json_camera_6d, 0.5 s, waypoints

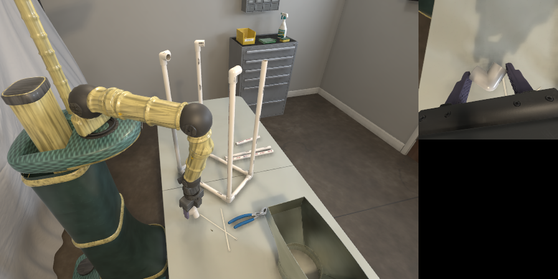R -78 325 1010, -3 77 64, 61 -50 62, 64. Camera 919, -3 -79 -61
{"arm": {"position": [-0.078, 0.325, 1.010], "rotation": [-0.792, -0.410, 0.453, 0.610, -0.495, 0.618], "gripper": 0.064}}

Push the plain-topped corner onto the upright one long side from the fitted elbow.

{"arm": {"position": [-0.087, 0.337, 1.000], "rotation": [-0.721, -0.644, 0.256, 0.631, -0.458, 0.626], "gripper": 0.054}}
